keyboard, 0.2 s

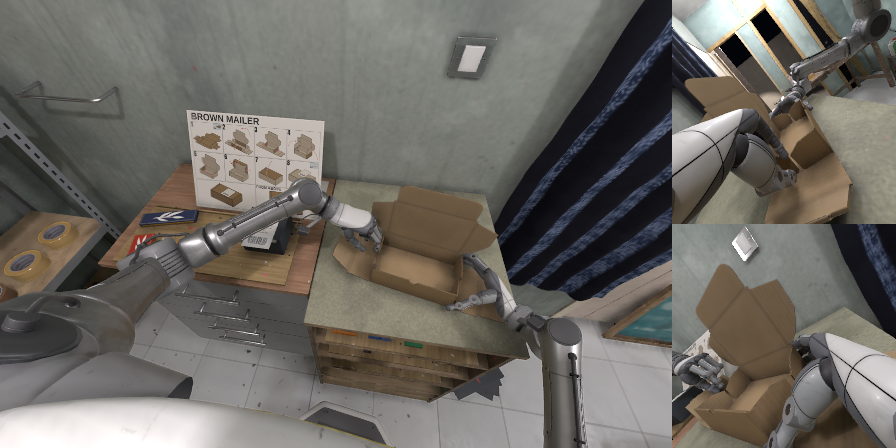R 301 640 342, -90 30 31, 29 -12 95, 104, tips 8 -19 129, 27 131 122, 7 128 125, -11 128 120. L 88 617 428, 36 93 -9, -90 37 23, 9, tips 16 -33 134, 16 -69 135, 7 -47 81, -11 -43 71. Base. Head 15 50. Camera 1540, 0 77 64, 100 0 0

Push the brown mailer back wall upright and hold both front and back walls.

L> a3 r27 w1 z10 thumb 0 4 0 index 0 -1 0
